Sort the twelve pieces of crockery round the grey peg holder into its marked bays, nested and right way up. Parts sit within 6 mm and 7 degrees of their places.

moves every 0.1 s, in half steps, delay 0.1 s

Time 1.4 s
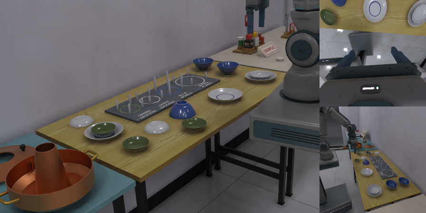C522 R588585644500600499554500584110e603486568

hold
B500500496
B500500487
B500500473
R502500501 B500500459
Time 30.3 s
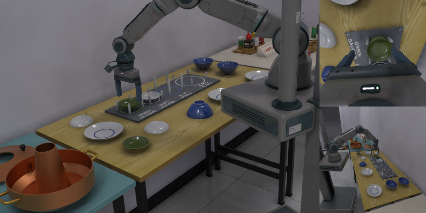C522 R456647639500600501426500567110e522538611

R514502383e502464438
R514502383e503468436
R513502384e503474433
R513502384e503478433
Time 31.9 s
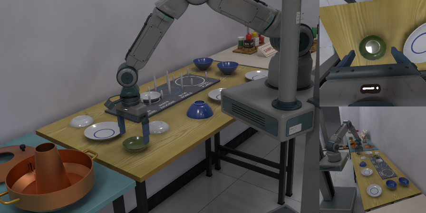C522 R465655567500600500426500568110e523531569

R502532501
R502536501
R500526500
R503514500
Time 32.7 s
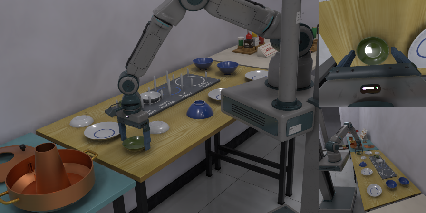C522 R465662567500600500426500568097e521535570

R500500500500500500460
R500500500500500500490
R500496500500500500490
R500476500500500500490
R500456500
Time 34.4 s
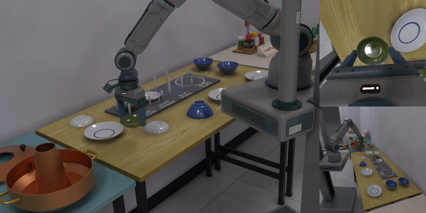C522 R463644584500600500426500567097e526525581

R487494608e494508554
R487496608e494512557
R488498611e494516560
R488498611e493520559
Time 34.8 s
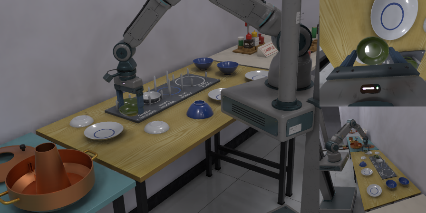C522 R460643607500600500426500567097e525527593

R487498608
R487500608
R489500610
R487498608
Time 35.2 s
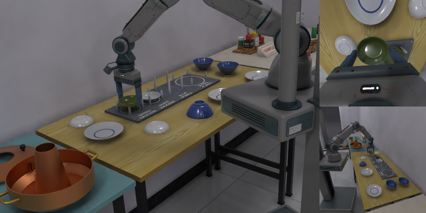C522 R458643630501600500426501568097e524533606

R489498602
R490502594
R491516575502498501500
R493532551
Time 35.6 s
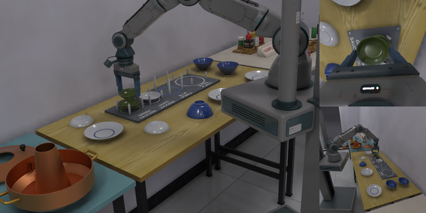C522 R455644649500600500426500567097e523541617

R496542527
R499544509
R502538501
R501526498
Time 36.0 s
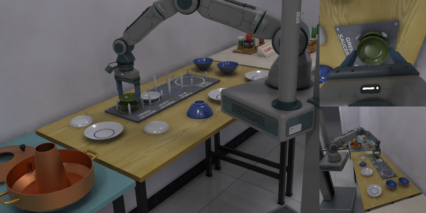C522 R455653653500600500426500567097e521547620

R500514500
hold
hold
R501500498498500499513
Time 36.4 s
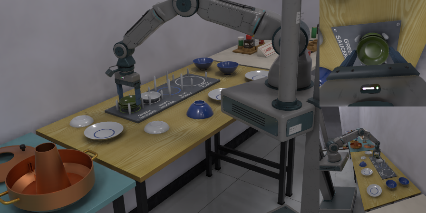C522 R455655653500600500426500567097e521549620

hold
hold
hold
R500500500
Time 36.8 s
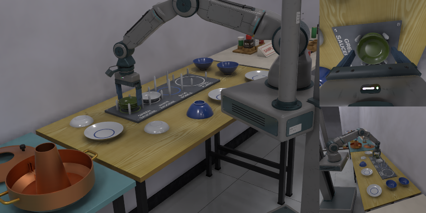C522 R455655653501600500426501567110e521549620

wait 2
R500476500
R500452497502500501500
R501438478506498509500e515436469
R501442454511496515460
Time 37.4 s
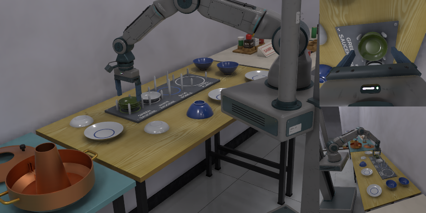C522 R455647651498600501425498566110e523542617

R499462433517494522460
R499488418519492525460
R499506411521490529500
R497508410521490529500
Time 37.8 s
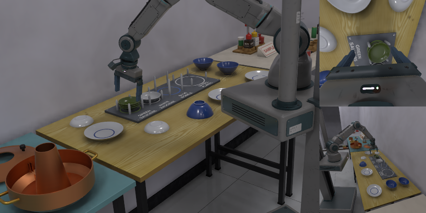C522 R455643635479597514424475560110e527527603

R497510410521490529500
R497514410521490529460
R499516408520490531460
R499516408520490531460
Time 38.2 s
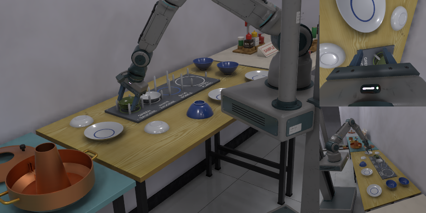C522 R454646616458587525428451550030e526524579

R497516410522492531500
R496518409522492531500e510554340
R493520409521490529500e517572348
R493524419519492528500e523584360
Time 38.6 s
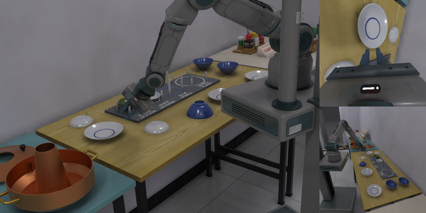C522 R454650597439571534439430536020e528535547

R491530437515494523500e519580393
R491530461511496515500e510566434
R493520485e503540468
R498508496502498501500
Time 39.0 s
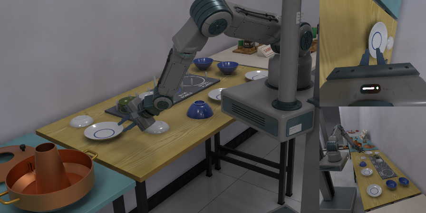C522 R452655588430561537446420528020e531548531

R501500498
R502500501500500500500
hold
R500502500
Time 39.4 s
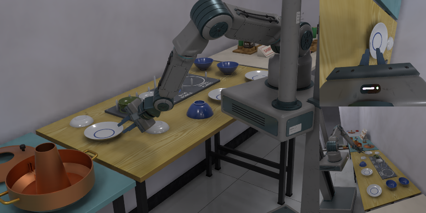C522 R452655588430560537446420528020e531549531

R494510505
R486520510
R480524515
R480524515
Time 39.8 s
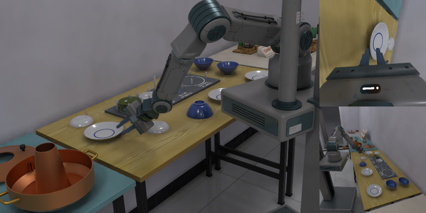C522 R449659590430560537446420528020e528552533

R482518512
R484514508
hold
hold
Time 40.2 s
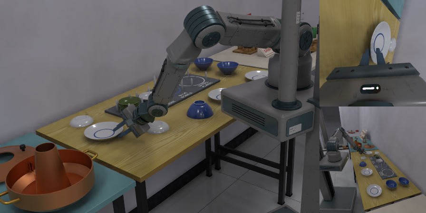C522 R446662592430561537446420528020e526556535

hold
R500500500500500500480
hold
hold
hold
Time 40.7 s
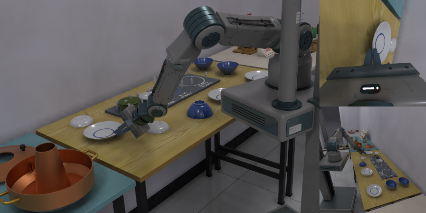C522 R446662592430561537446421528004e526556535

R500486500
R504468498
R504454498
R507450497
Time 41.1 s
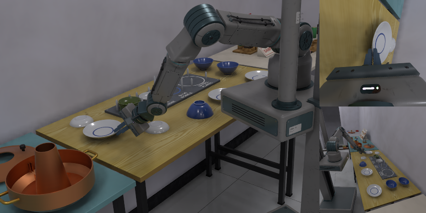C522 R446658591430561537446421528004e527551535

R506462499
hold
R500496500
hold
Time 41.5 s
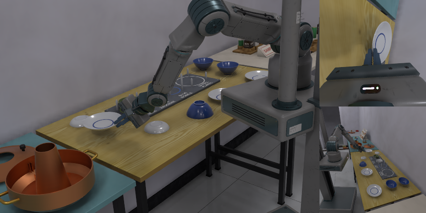C522 R447652591430561537446421528004e529547535

hold
R511482515497502500500
R525466535496504499500
R542456562493506495500
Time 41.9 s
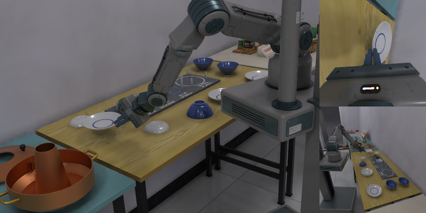C522 R448650593430562537446421530004e529542538

R558460580493508493500
R563464594493510493500
R567472596493510493500
R568478597493510493500
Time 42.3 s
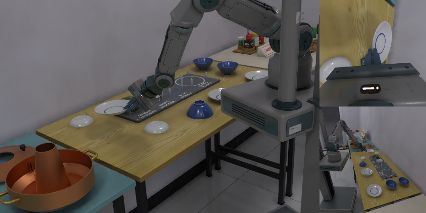C522 R460642610436567537444426537004e530527555

R570482598495508494500
R568482597496508495500
R568482597497510498500
R568482597497510498500
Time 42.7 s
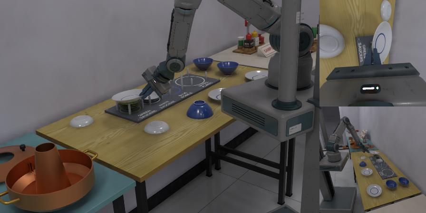C522 R474638630441572538443430543004e531519574

R568482597498508499500
R568482597500508500500
R568482597499510502500
R567480599500510503500
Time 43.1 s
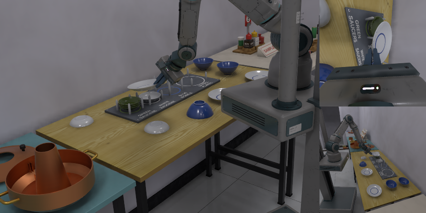C522 R489635650444573540445431548004e536513591

R567480599502508504500
R567480599505508503500
R567480599505508503500
R568480597507508505500
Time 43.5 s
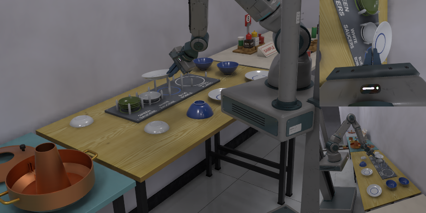C522 R503631671445571545450430550004e541511606

R567482596508506506500
R566482598509506504500
R567484599511504505500
R568490597511504505500
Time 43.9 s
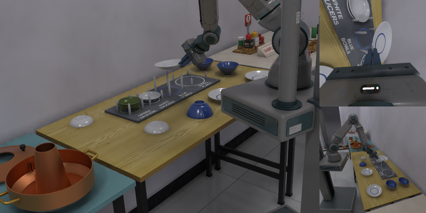C522 R517627691445567550454426549004e547513620

R568502597510504503500
R563522594509502501500
R559542586507498500500e501562579
R547568565503496500500e493576579
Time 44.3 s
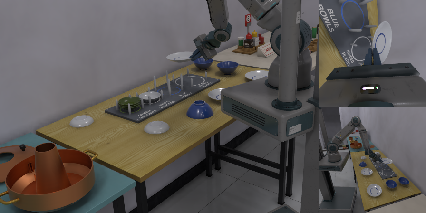C522 R530630711445562555456422544004e549522635

R532584545498494499500e492582573
R517588522498494499500e491580557
R507582507500496500500e488572541
R501568498e486560527
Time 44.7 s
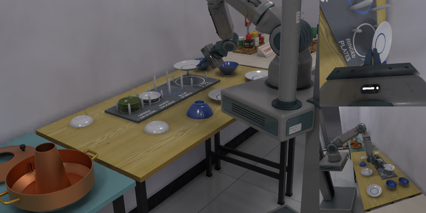C522 R536647720443563552453423543004e547538648

R498552499e488550521
R500540500e492536514
R501530498e496524509
R500514500e497516505
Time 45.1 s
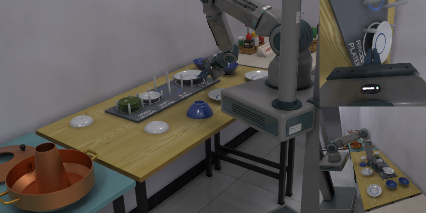C522 R536658720443563552454422543004e545546651

R500504500
R500500500498500499500
hold
hold
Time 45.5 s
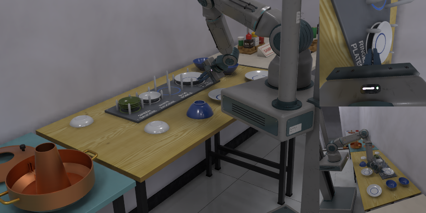C522 R536659719443563552454422543004e545547652

R500502500500500500510
R500502500500500500509
hold
hold
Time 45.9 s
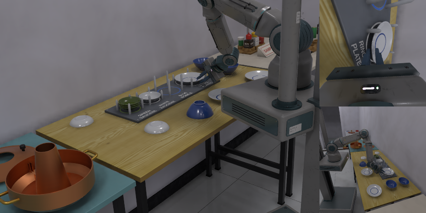C522 R536659719443563552454422543013e545547652

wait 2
R510488493
R523476482
R542464476500502500500
R560462474500506500507
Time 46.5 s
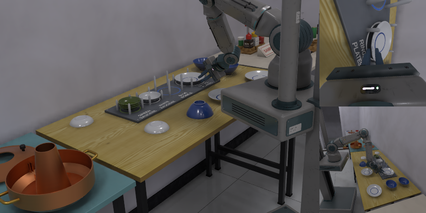C522 R539656717443563552454422543013e546543651

R587472478500514500500
R603488479502520501500
R610496482502522501500
R612498484500520500500e530508526
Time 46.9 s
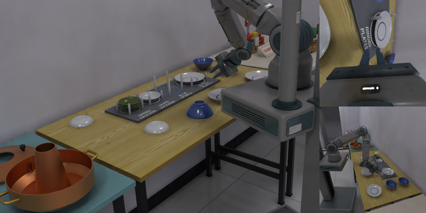C522 R558651712449563559459422547020e553539653

R615498483502520501500e537508531
R613498482502522501500e541512532
R613498482502522501500
R612500481500522500500
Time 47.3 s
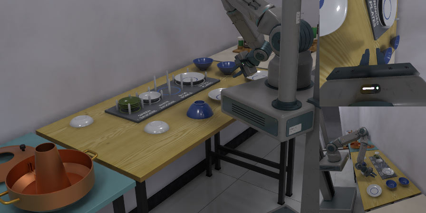C522 R581651709458562567467421552020e561541660

R613502482500522500500
R612502484503520500500
R610508487503520500500
R602514491502520501500
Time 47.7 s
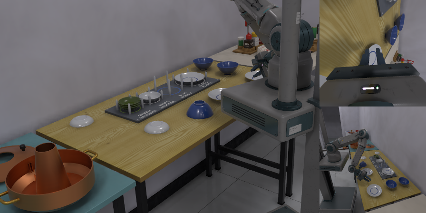C522 R605651705469561573476421556020e574545668

R577520498500516500500
R547524503500510500500
R519516504
R506506502
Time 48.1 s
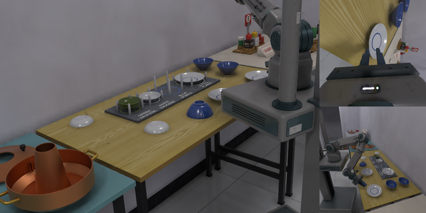C522 R619655704476561576482420558020e581550672

hold
hold
hold
hold
R494508508
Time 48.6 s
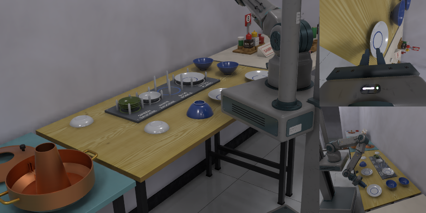C522 R619655705476561576482420558020e581550672

R489518519e486518502
R487524525
R489522526
R494518523
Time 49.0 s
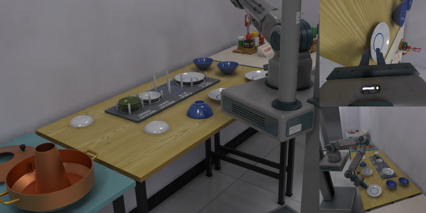C522 R617660709476560576482420558020e579554673

R495514518
R496508509
hold
hold
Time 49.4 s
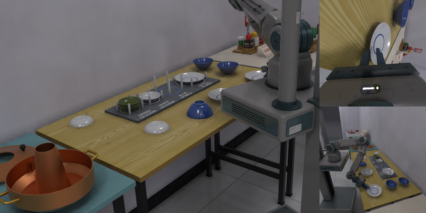C522 R616662712476561576482420558020e579555673

R501500498500500500480
hold
R500500500
hold
R500494500
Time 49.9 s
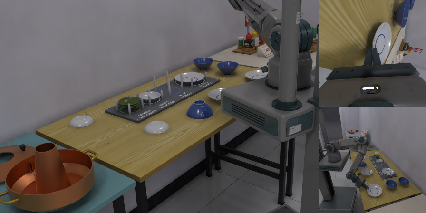C522 R616662712476561576482421558004e579556673

R501478498
R501460496
R502452494
R502456494
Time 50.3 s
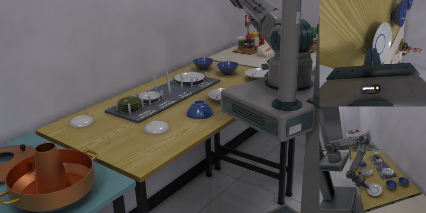C522 R616657711476561576482421558004e578549671

R501472498
hold
R500498500
hold
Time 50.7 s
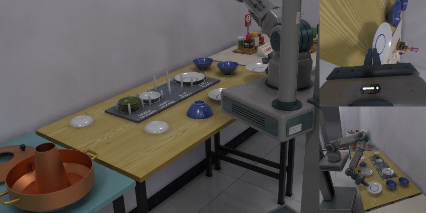C522 R617652711476561576482421558004e578546669

R498496499
R486482502502498501500
R468468504503494500500
R434464507501488498500
R401470511498482499500
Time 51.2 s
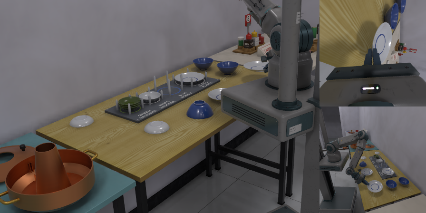C522 R612648711474561575480420557004e574540665

R385478514498478499500e438466456
R382484515498478499500
R381490512498478499500
R380492513498478499500
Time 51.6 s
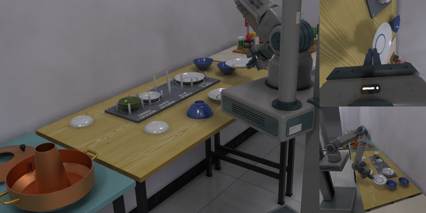C522 R588644714464563569470422555004e562534656

R381494512498476499500
R381494512500476500500
R383496513500478500500e459496468
R383496513498478499500e460498470
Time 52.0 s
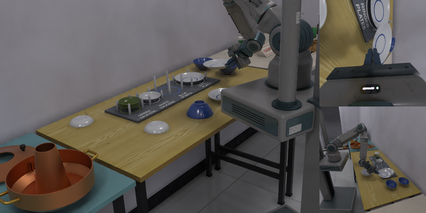C522 R563643717453564561460423550004e554532649

R387496511498478499500
R397498511498480499500
R421516508500484500500
R446536504500490500500
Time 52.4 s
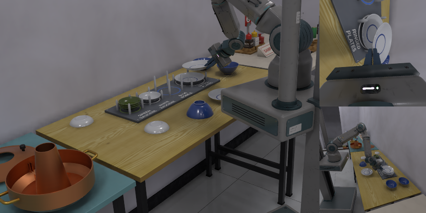C522 R540643719446566552452425545004e548533645

R474548502
R492546501
R503538500
R503528500
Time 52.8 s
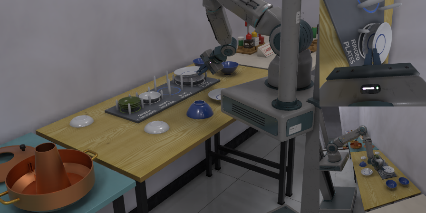C522 R535653719445566550450425544004e545541648

R503516500
R500506500500500500500
hold
hold
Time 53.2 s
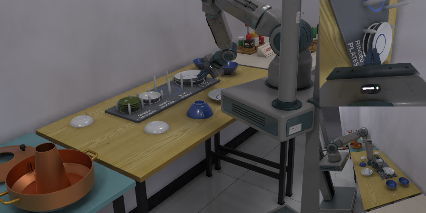C522 R536656719444566550450425543004e545543649

R500500500500500500510
R500500500500500500509
R503502500
hold
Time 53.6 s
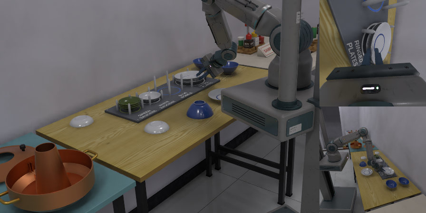C522 R535655720444566551450425543012e545542649

hold
hold
R511494491
R522480483
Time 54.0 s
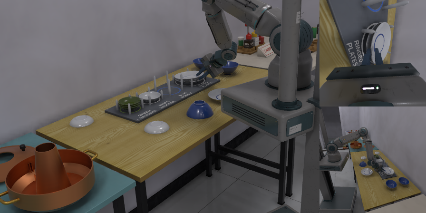C522 R536655719444566550450425543012e545542649

R530458482502504497500
R532442489506510495521e501452467
R534446504511518491500e489460460
R537462521513524485500e479478461
